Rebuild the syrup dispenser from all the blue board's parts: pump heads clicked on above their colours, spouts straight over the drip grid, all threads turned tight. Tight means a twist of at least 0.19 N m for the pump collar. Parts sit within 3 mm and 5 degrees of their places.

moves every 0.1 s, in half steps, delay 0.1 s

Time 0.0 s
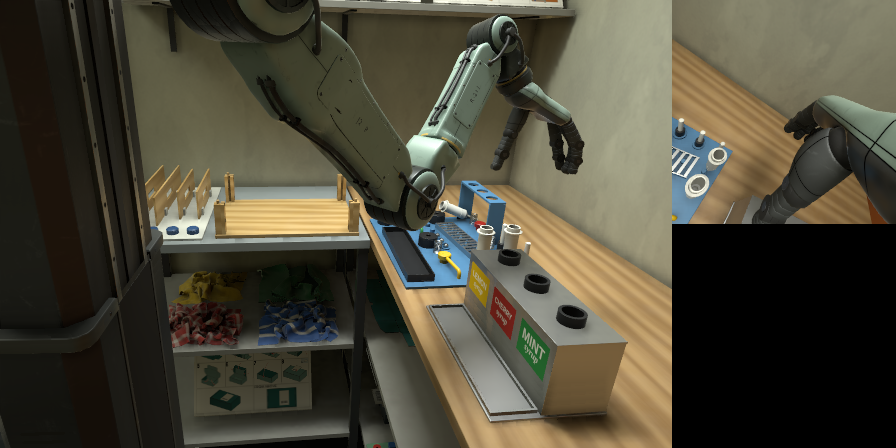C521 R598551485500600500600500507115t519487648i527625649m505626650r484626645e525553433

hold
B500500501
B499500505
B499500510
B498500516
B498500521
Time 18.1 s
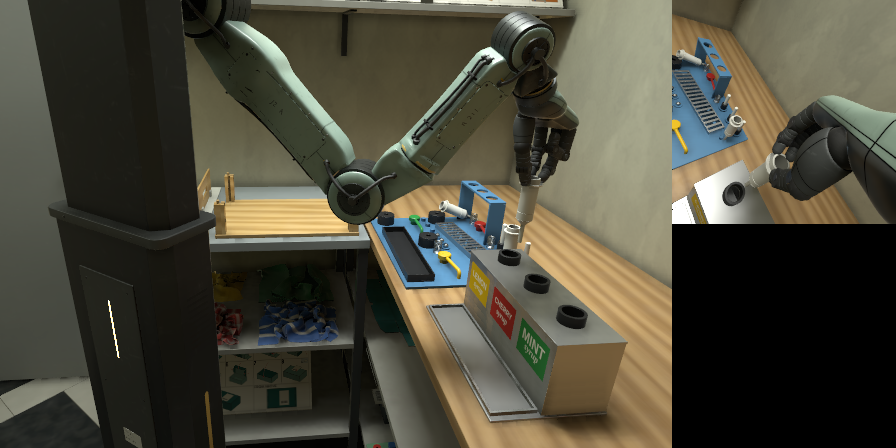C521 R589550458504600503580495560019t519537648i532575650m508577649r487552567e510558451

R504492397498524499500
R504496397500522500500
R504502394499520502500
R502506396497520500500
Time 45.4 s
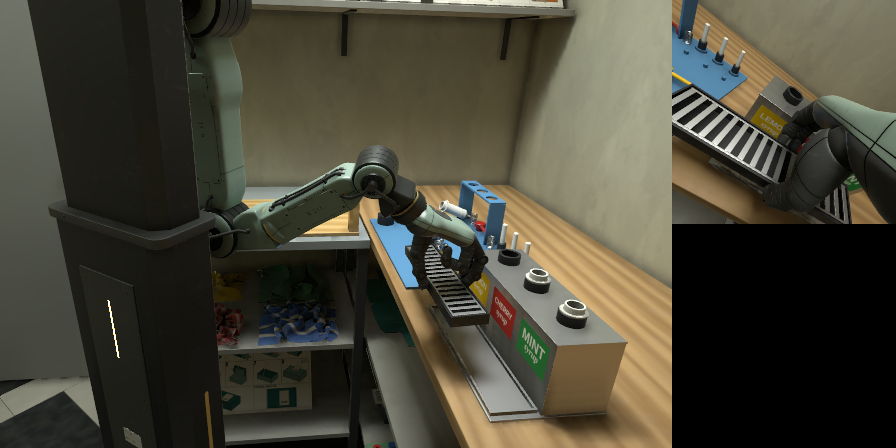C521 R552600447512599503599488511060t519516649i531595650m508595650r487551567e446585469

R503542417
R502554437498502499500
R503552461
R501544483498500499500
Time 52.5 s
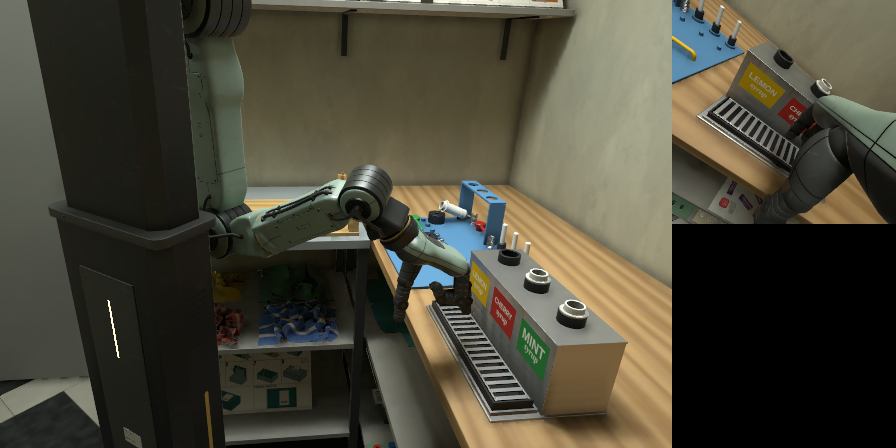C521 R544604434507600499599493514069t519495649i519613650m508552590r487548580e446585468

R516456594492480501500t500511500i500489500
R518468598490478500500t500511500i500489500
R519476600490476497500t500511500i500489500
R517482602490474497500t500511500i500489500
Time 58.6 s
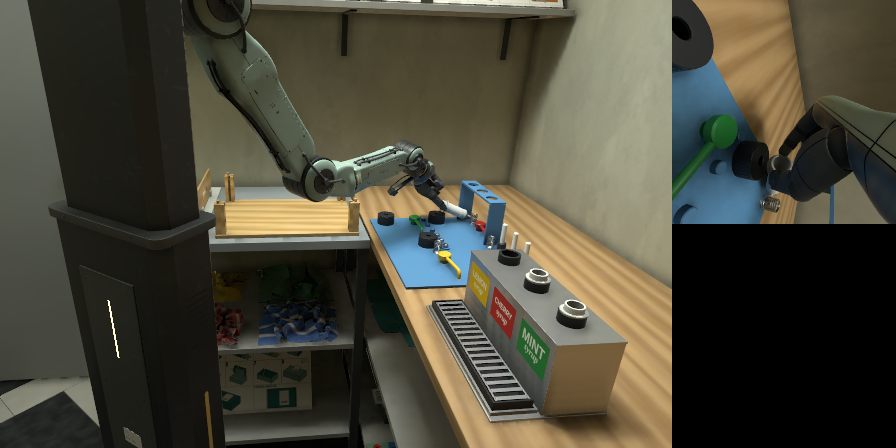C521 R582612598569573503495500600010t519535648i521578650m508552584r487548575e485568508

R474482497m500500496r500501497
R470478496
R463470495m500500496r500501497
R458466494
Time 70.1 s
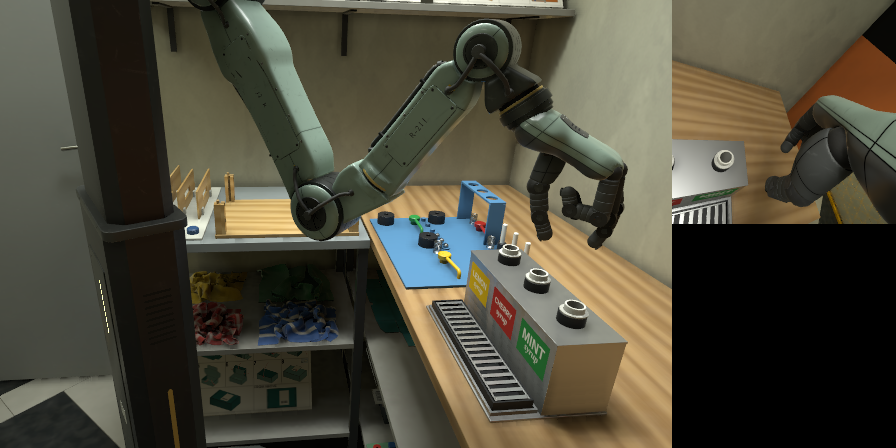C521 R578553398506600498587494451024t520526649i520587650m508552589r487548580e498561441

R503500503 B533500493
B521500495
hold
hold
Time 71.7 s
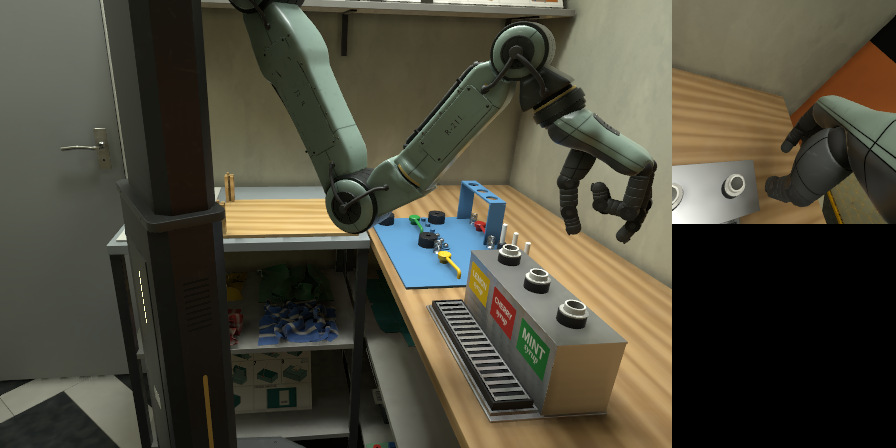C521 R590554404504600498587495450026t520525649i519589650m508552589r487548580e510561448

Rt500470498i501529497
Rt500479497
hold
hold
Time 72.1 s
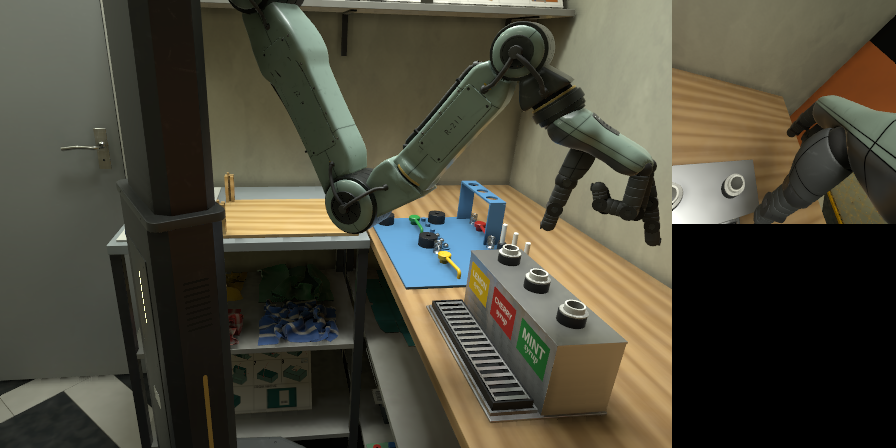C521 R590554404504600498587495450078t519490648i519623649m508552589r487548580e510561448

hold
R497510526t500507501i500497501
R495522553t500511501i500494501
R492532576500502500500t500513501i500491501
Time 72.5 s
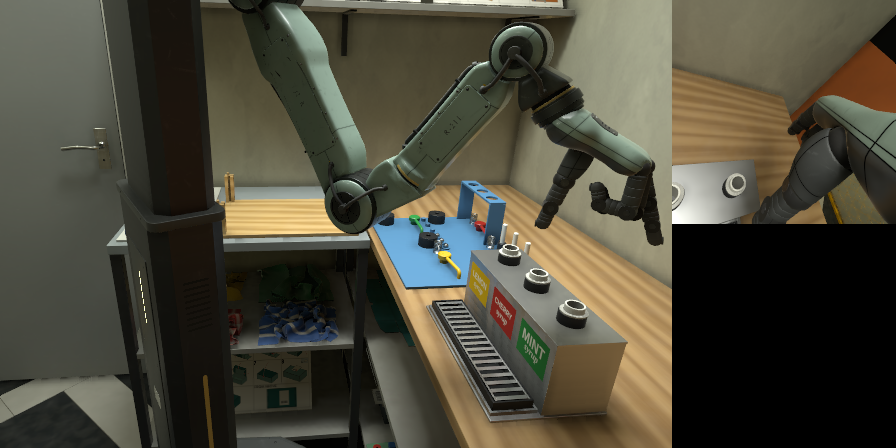C521 R590554406505600498587495450081t519488648i520625649m508552589r487548580e509562449

R491538590500504500500t500512500i500490500
R491540596502504501500t500511500i500490500
R491540596502504501500t500510499i500490500
R491542596502504501500t500510495i500490500
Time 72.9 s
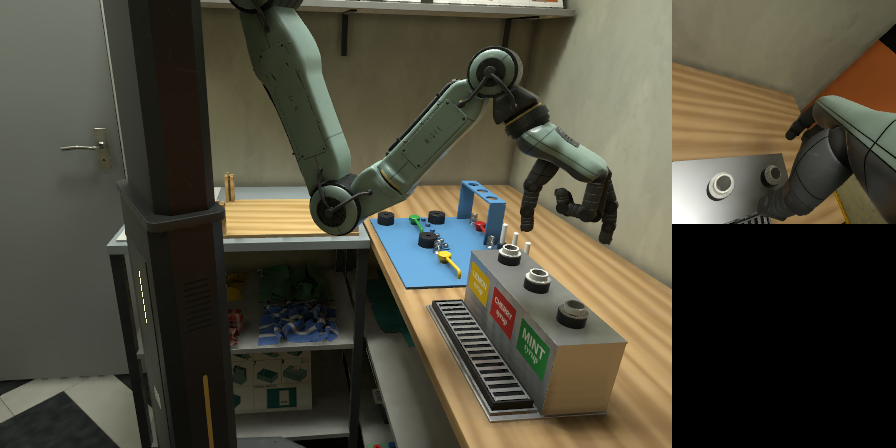C521 R588562425504600498585495448059t519504649i520612650m508552589r487548580e501568461

R490544598502504501500t501511487i500489494
R490542598502504501500t502512482i500489489
R490540598502504501500t501506487i501490484
R493542597502504501500t501506492i502491486
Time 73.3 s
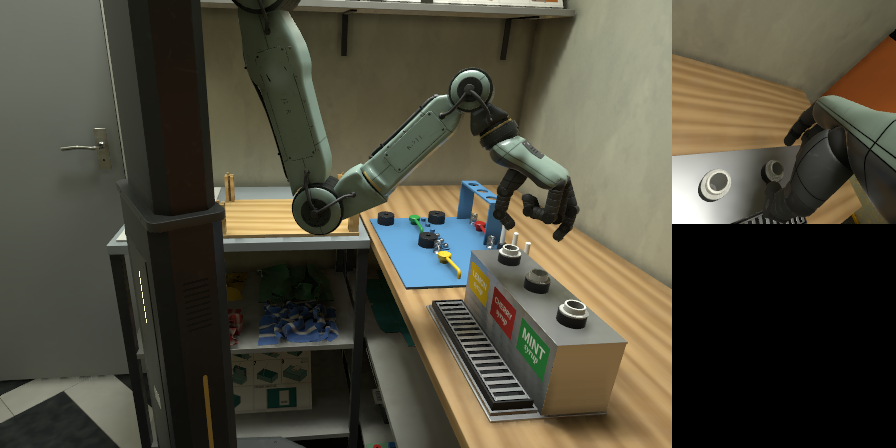C521 R586572447504600498583496445036t521519637i520597644m508552589r487548580e491572472

R493544597502504501500t501507497i502491492
R491542596502506501500t501510498i502490497
R491540596502506501500t501509499i501494499
R490542598503504503500t500505500i501494500
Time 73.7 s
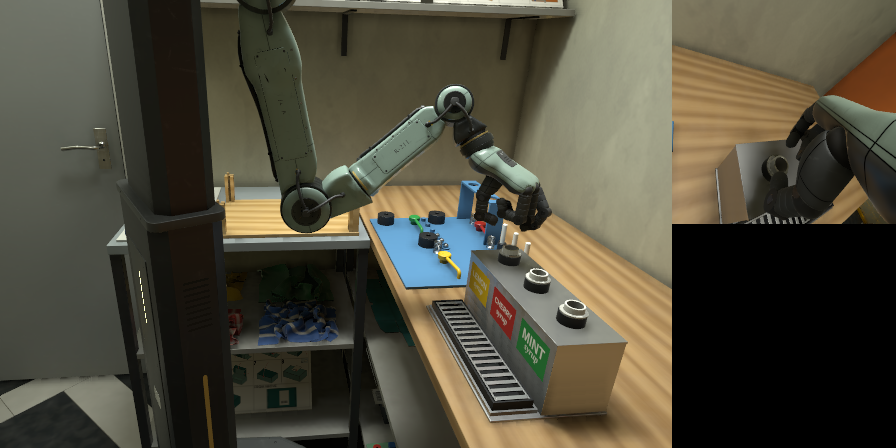C521 R584581468503600498581496441022t522528629i522585631m508552589r487548580e484573477

R490542598503504503500t500501500i500496500
R491542596502504501500
R493542597502504501500t500501500
R491542599504506501500t500499500
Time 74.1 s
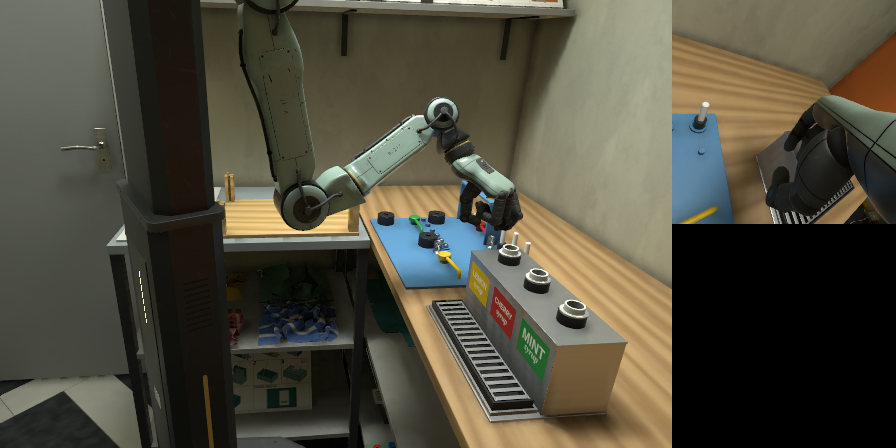C521 R581590490502600498579497438014t522532629i523579631m508552589r487548580e482573481

R490540598504506501500t500501499i500497499m500500499r500500499
R491540596503504503500i500499500m500501500r499500500
R491540596502504501500i500499499r500501500
R491542596502504501500t500502500i500501500r500500501
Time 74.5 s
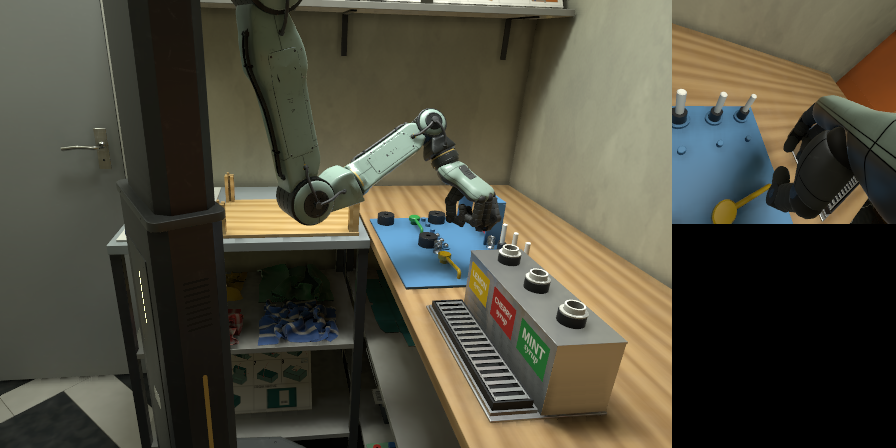C521 R579600512501600499576499435012t522533628i523577630m508552589r487548579e484573486

R493542597503504503500
R493540597503504503500
R490538595
R490536588503502500500
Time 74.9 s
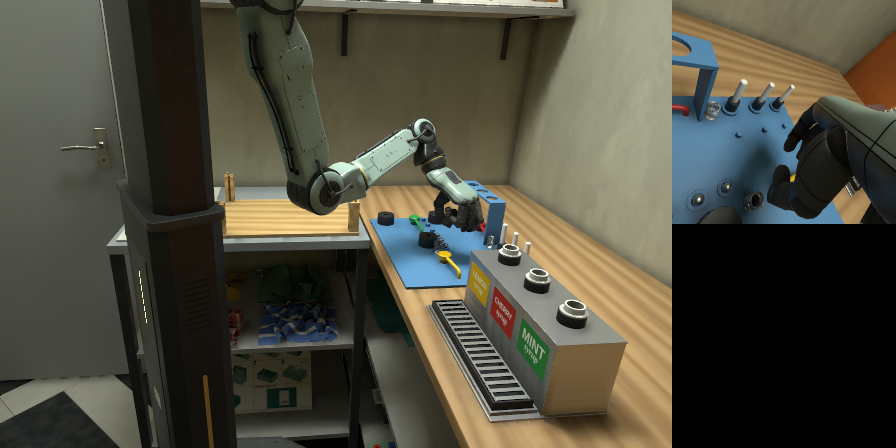C521 R577609534500600499573499432012t522535628i523578630m508553589r487548580e489570496

R492532576503504500500
R495524560
R497516542
R498508522
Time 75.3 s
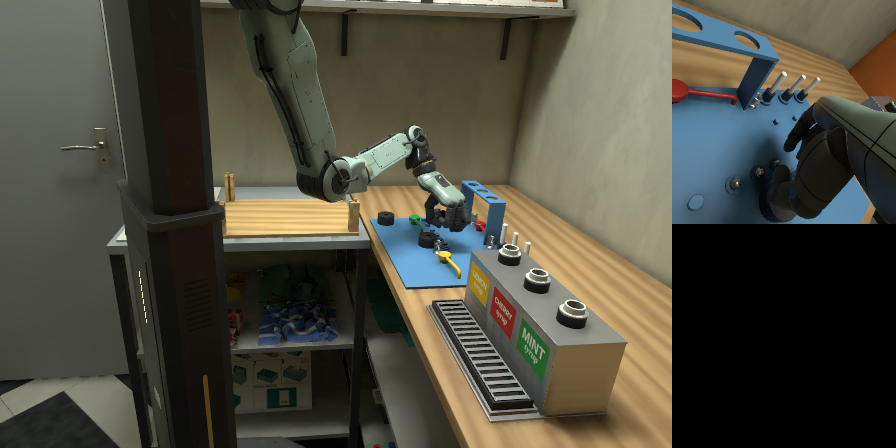C521 R575616551500600499572499430012t522535628i523578630m508553589r487548580e493567505

hold
hold
hold
R501518498
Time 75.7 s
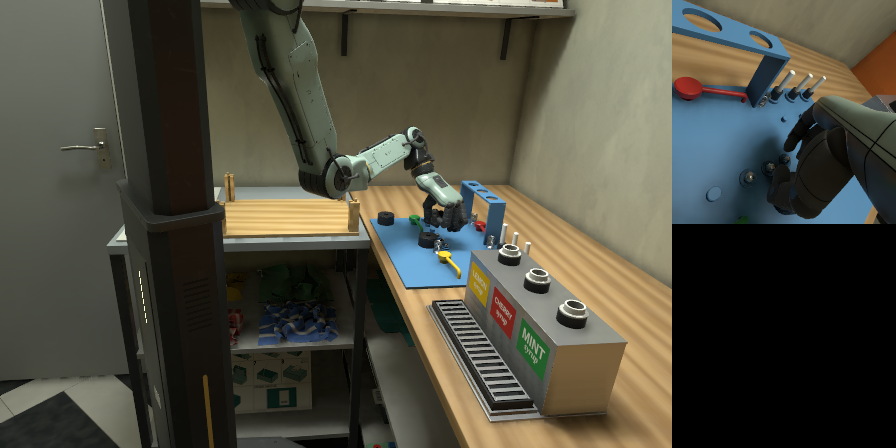C521 R575617554500600500572500431012t522535628i523578630m508553589r487548580e494566507

R500532497
R498534499
R498530499
R500524500
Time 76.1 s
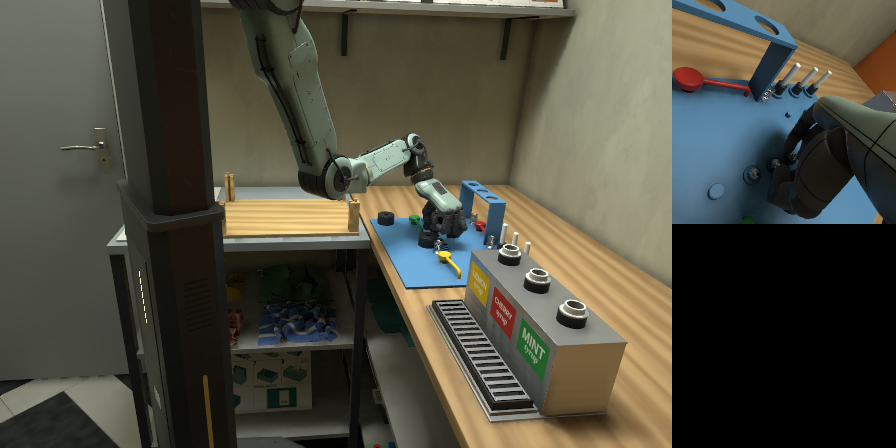C521 R575623553500600500572500431012t522535628i523578630m508553589r487548580e494566506

R500516500
R500508500
hold
hold
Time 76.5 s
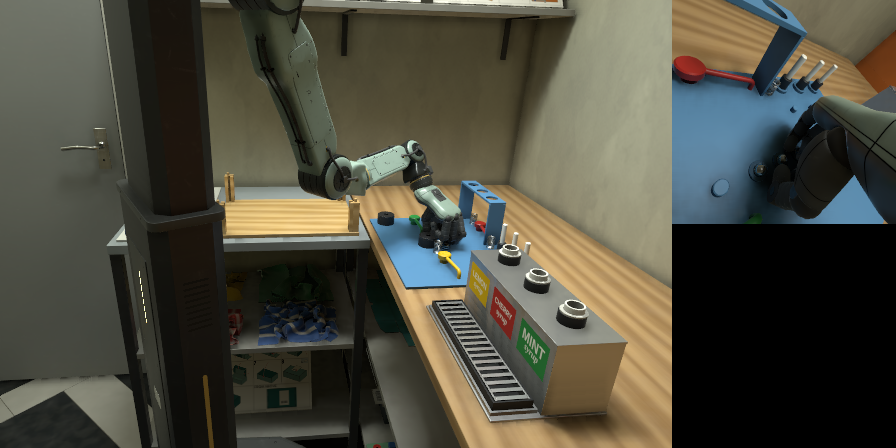C521 R575627553500600500572500431012t522535628i523578630m508553589r487548580e494566506

hold
Rt500503500i500497500
Rt500504500i500495500
hold
Rt500503500i501495500
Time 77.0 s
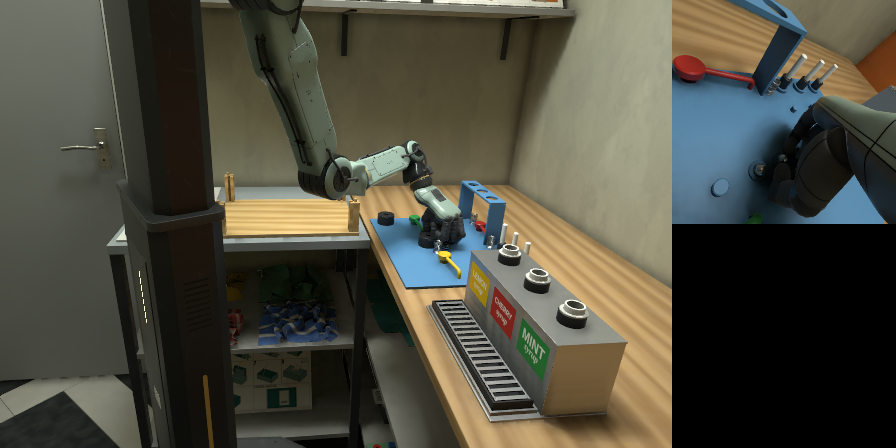C521 R575627553500600500572500431007t522537628i524575630m508553589r487548580e493566506

Ri501495500
Ri500501500
Rt500502500i500501500
Rt500503500i499503500
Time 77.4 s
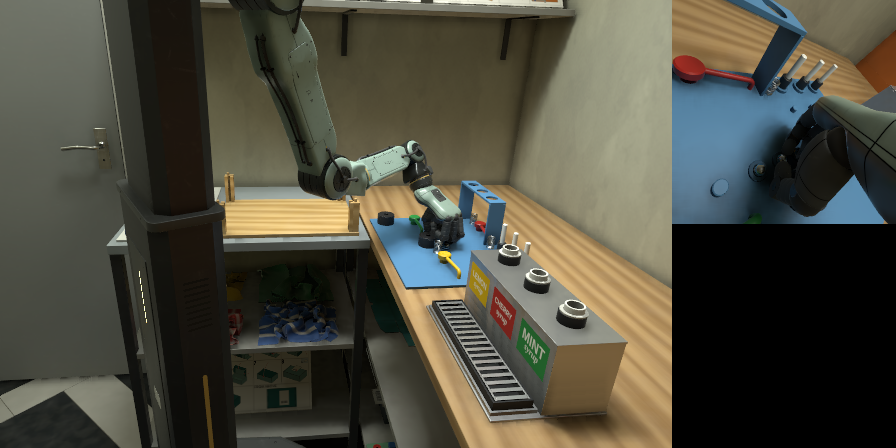C521 R575627553500600500572500431003t522540628i524571630m508553589r487548580e494566506

Rt500504500
Rt500504500
Rt500504500
Rt500500499i500498499r500500499
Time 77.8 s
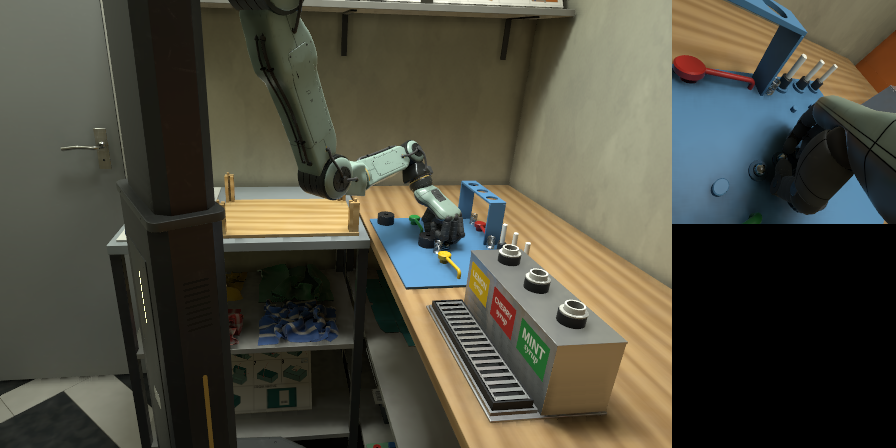C521 R575627553500600500572500431001t522543629i524573630m508553589r487548580e493566506

Rt501502498i501496499m500499497r500500497
Rm500500496r500500496
Rt500502499m500500496
Rt500503499i500498499m500500496r500500496
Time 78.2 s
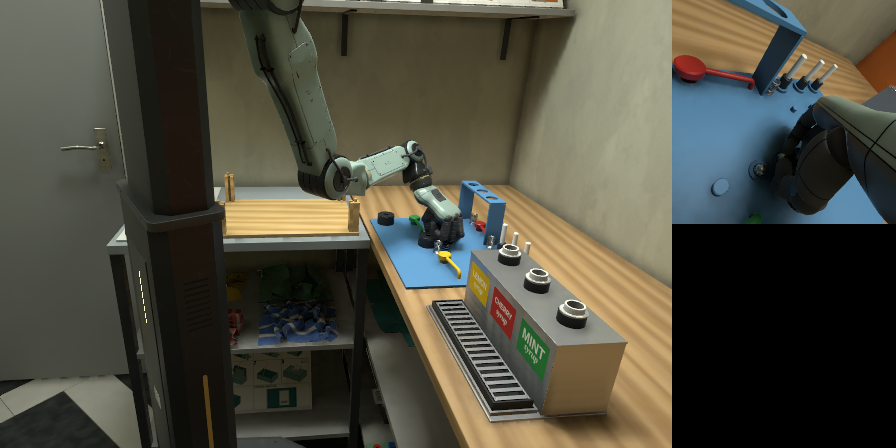C521 R575627553500600500572500431000t523543628i525571630m508553586r487548577e493566506

R501492498t500504499i500497499m500500496
R501478498m500500496r500500497
R502464488t501505498i501496499m500500496r500501497
R504454470m500500496r500501497
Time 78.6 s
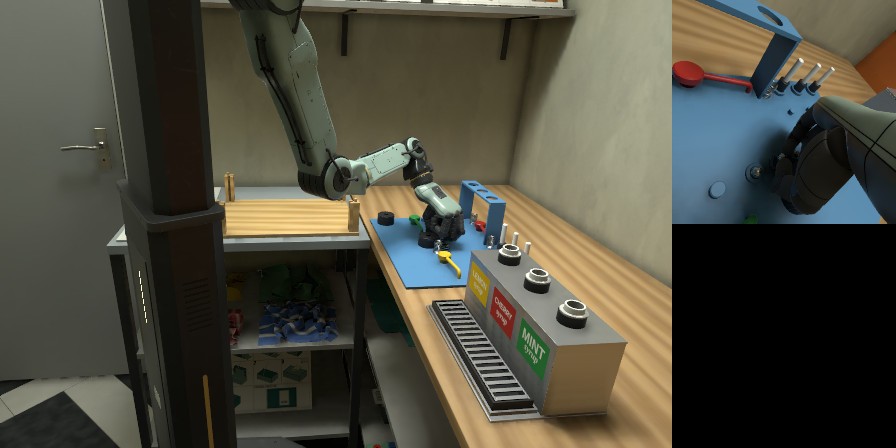C521 R575623553500600500572500431000t522544628i524571630m508553581r487548573e493566506

R506450445i501495498r500501497
R507448425m500501497r500501497
R508450411t501506498r500501497
R511452408m500501498r500501498
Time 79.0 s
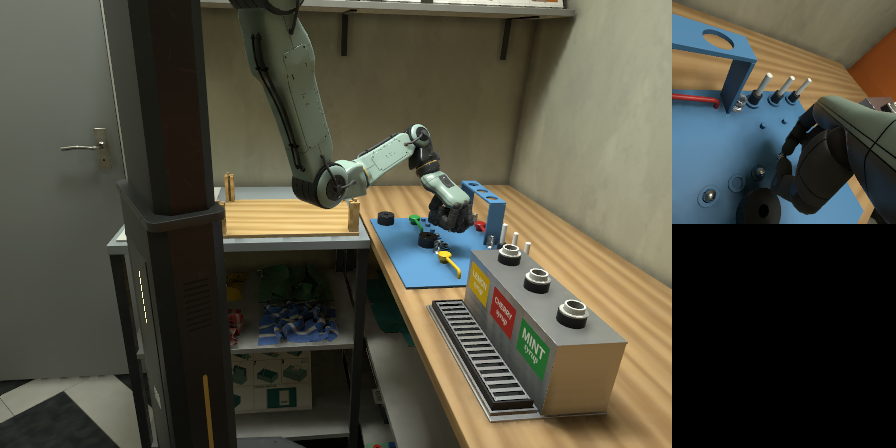C521 R576612540500600501572500431000t523544628i524570630m508553577r487550569e491569499

R510456405499500502500
R512458404r500501499
R510462402
R510462402
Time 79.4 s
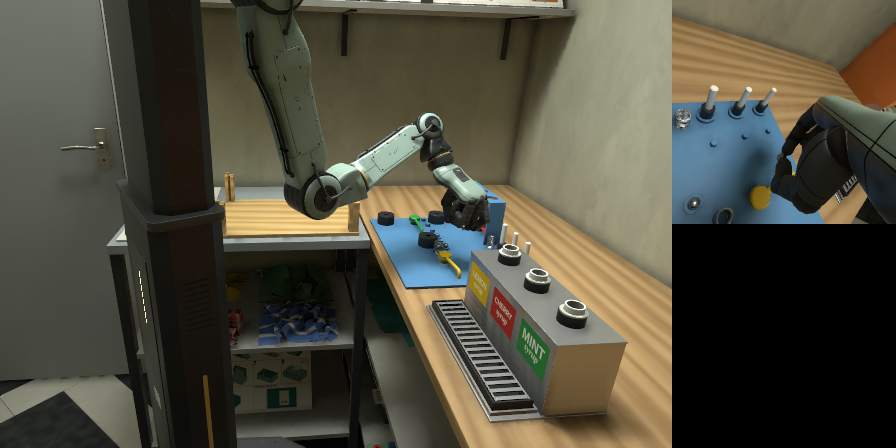C521 R579602518499600501572501431000t523544629i524571630m508554576r487551568e487572490

R510464402
R510466402
R510466402498500499500
R510468402
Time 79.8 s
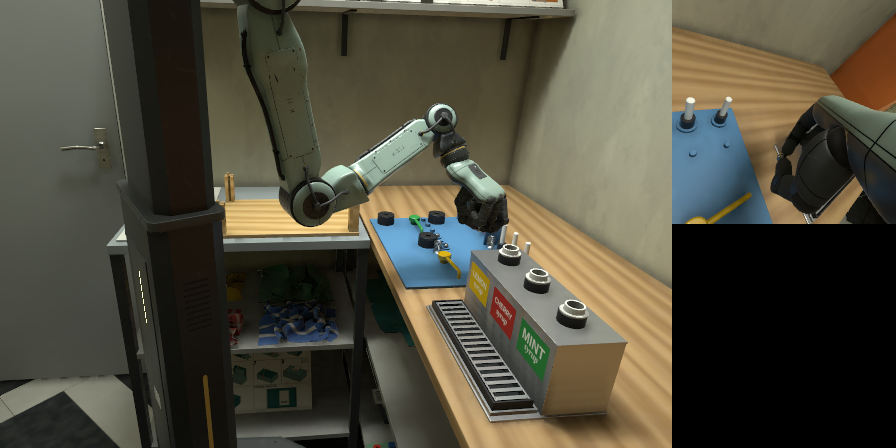C521 R581594496499600501572501431000t523544629i524571630m508554576r487551567e485573484

R511472401
R510474400
R510478405497500500500
R510482412
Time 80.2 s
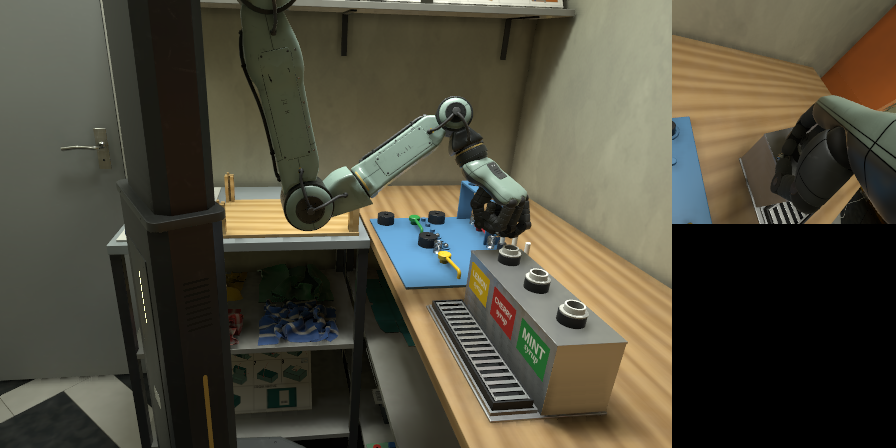C521 R583588474499600501572501431000t523544629i524571630m508554576r487551567e485573479

R509492430498500499500
R505506450
R503510471
hold
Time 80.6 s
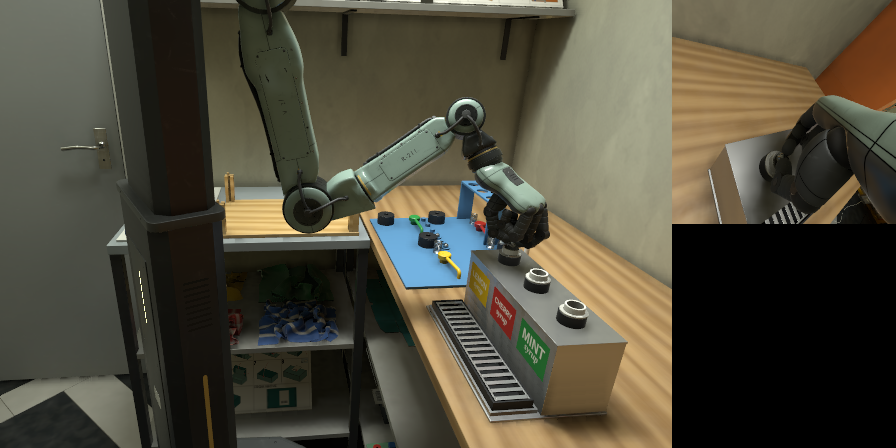C521 R585587460500600501573501431000t523544629i524571630m508554576r487551567e486573476

R500500500
hold
R500500500
Rt500503499i500497499
R500498500t499500500i500499500
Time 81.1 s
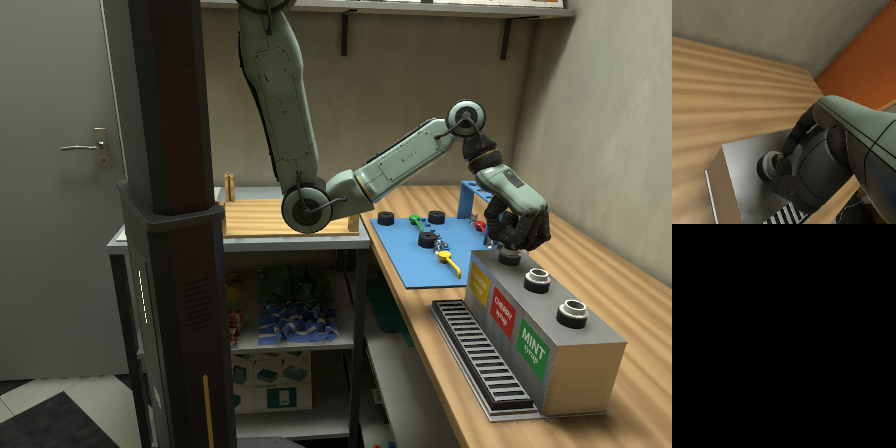C521 R585588459500600501573501431000t523544629i524571630m508554576r487551567e485573476

Rt500499500i500501500
hold
R500498500t501497500i500502500m500500501r500499501
R500496500t500494500i499505500m500499506r500498506
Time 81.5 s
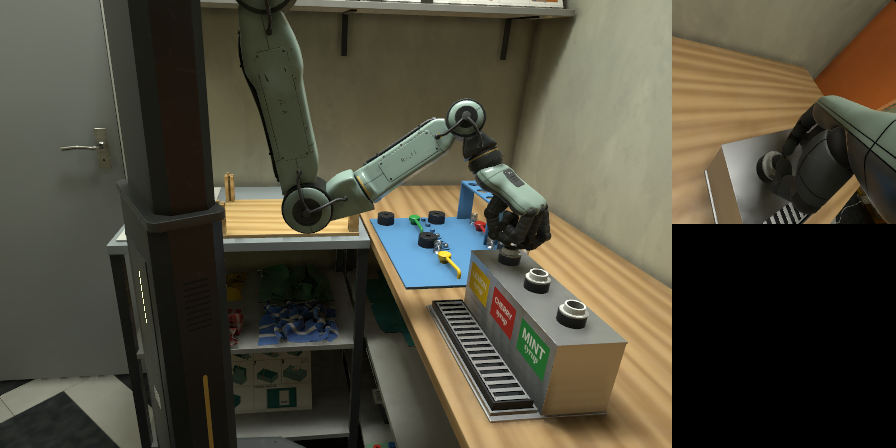C521 R585587459500600500573500431000t523544629i524571631m508554576r487551567e486573476

R498490509500496500500t500491500i499507500m500500507r500497508
R497482526500492500500m500500507r500497508
R495488550500480500500i500503500m499500507r500499506
R493506575500462500500m499499506r500500504
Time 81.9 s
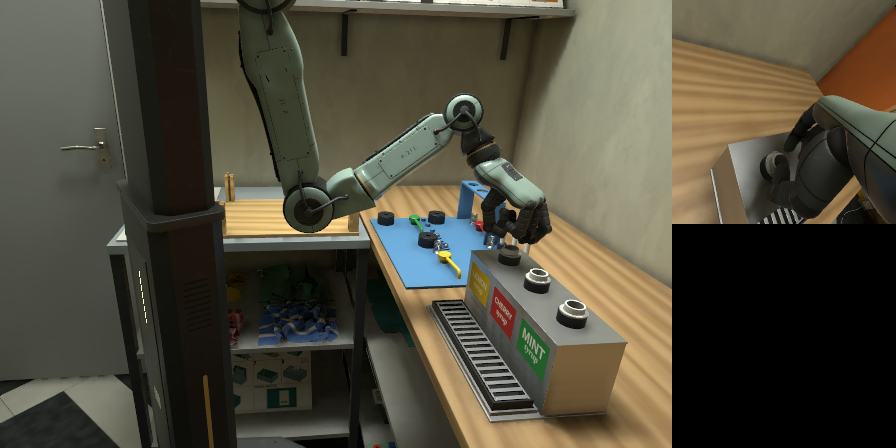C521 R585585463500600500576500435012t523535629i523578631m508554583r487548576e486573476

R492522589500446500500m500499505r500501503
R492528592500436500500m500500502
R491534593502428501500m500500501
R491538593502422501500
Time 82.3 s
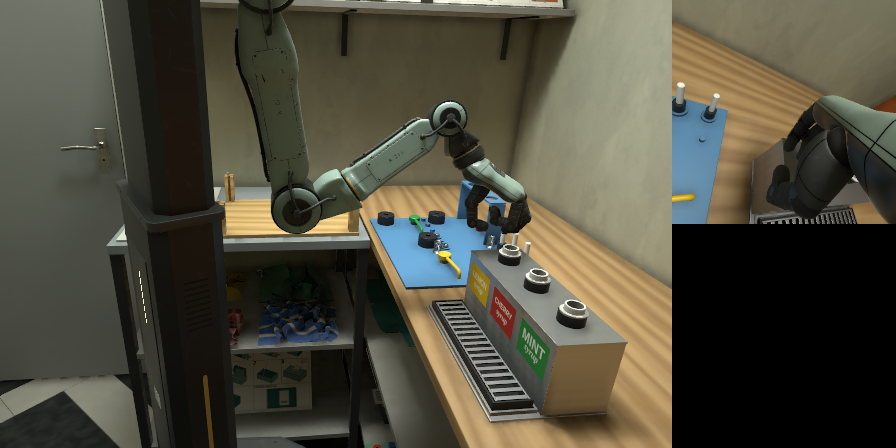C521 R583590483499600499596500473012t523534629i524578631m508553589r487548579e479574477

R493538590503418500500
R493538587503416500500
R493540587503418500500
R493540587503418500500
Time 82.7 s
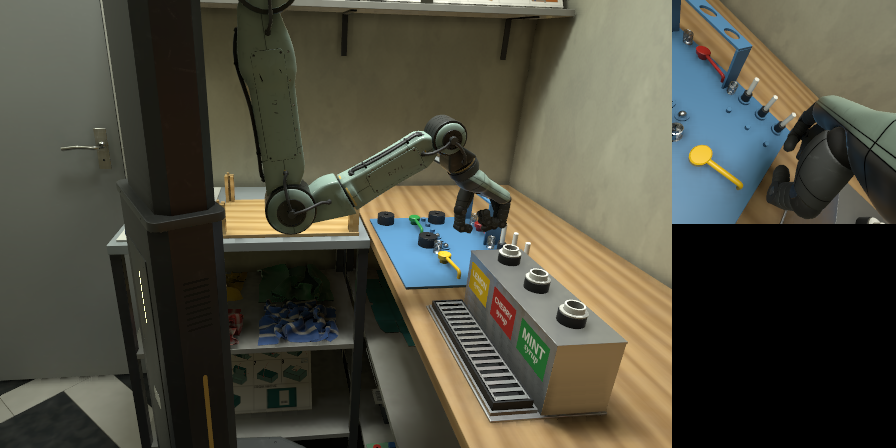C521 R581598503499600498594502535012t523534629i524578631m508553589r487549579e476574477

R493540587504418501500
R493540587504418501500
R492542589503420500500
R493542590503426500500
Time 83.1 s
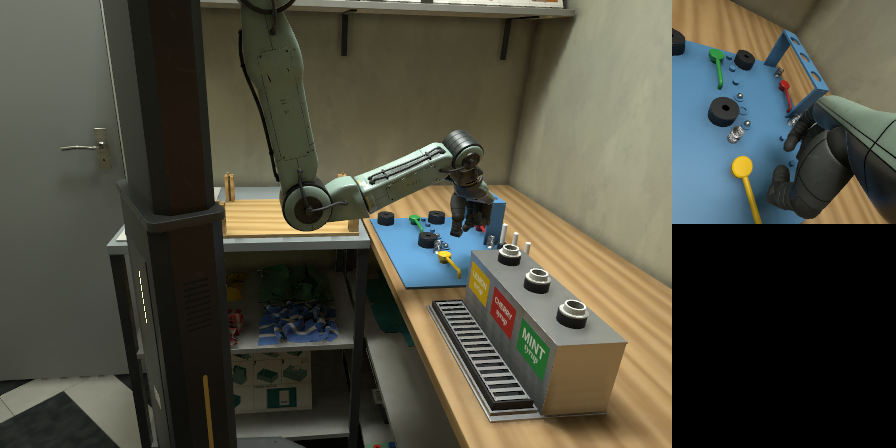C521 R579607522500600498555502583012t523534629i524578631m508553589r487549579e484573479

R493540585503434503500
R493536575503446503500
R496530561503460500500
R496522546503474500500
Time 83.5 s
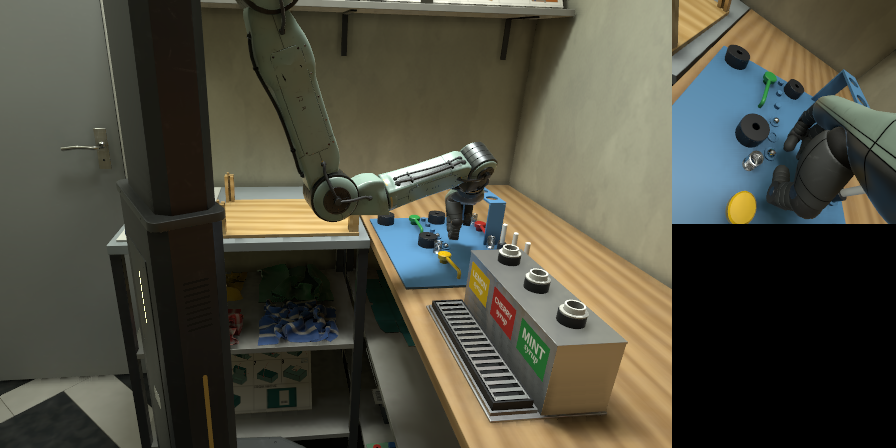C521 R578616540500600498512502599012t523534629i524578631m508553589r487549579e497570484

R497514529503484500500
hold
hold
hold
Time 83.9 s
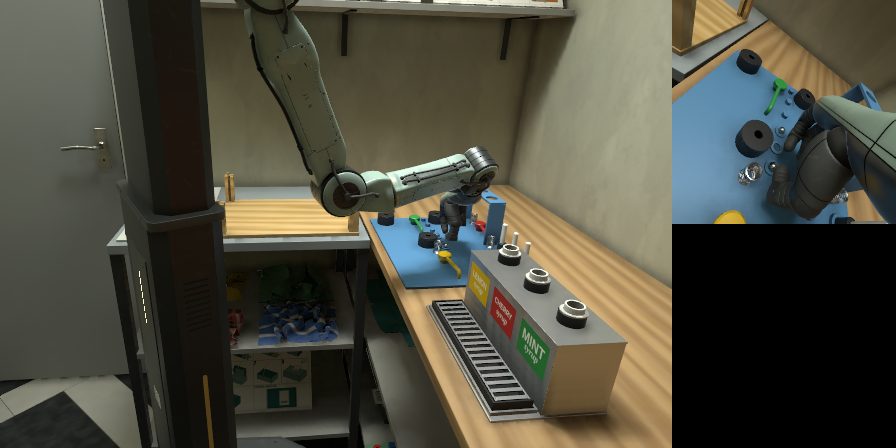C521 R577619545500600499502501600012t523534629i524578631m508553589r487549579e501568487

hold
R499520502
R500540503502502501500
R502540501
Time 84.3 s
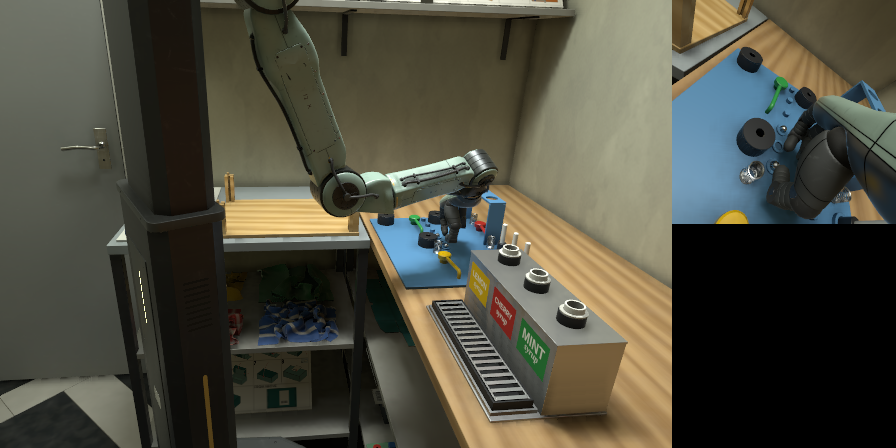C521 R577622546500600500503500600012t523534629i524578631m508553589r487549579e500568487

R501526498
R498512499
hold
R500500500
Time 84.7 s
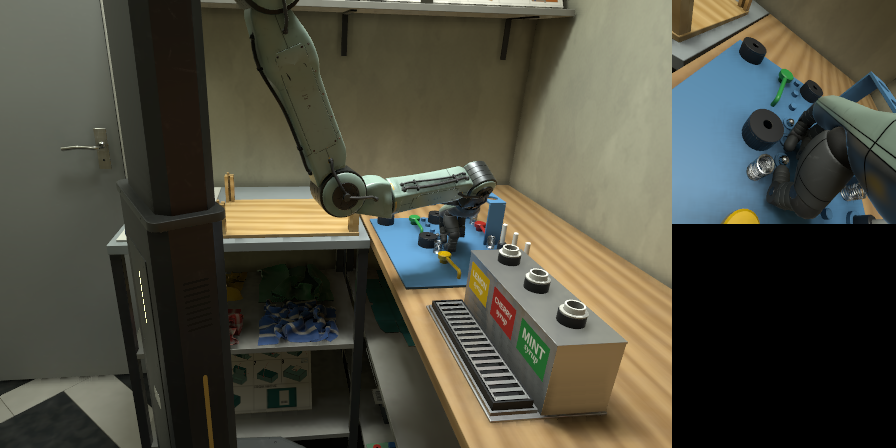C521 R577627546500600500503500600012t523534629i524578631m508553589r487549579e500568487

hold
Rt500502500i500498500
Rt499505500i500495500
hold
Rt500503500i501495500
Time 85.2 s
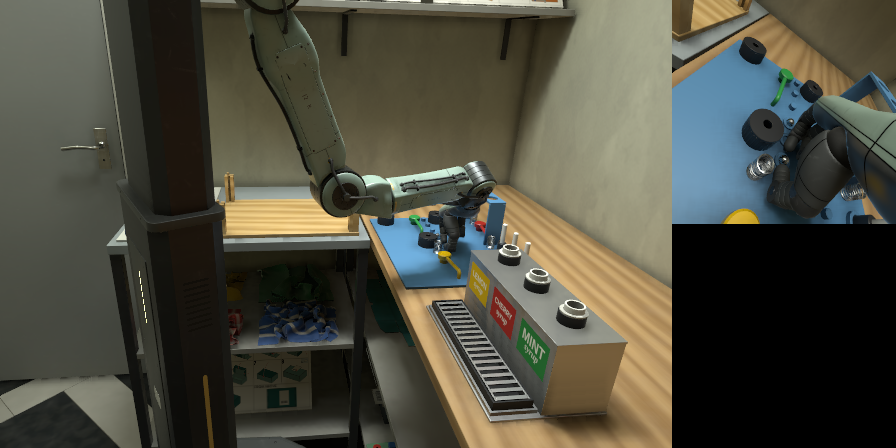C521 R577627546500600500503500600010t522536629i524577631m508553589r487549579e500568487

Ri500495500
Rt500501500i500495500
Rt500502500i500495500
Rt500503500i501495500
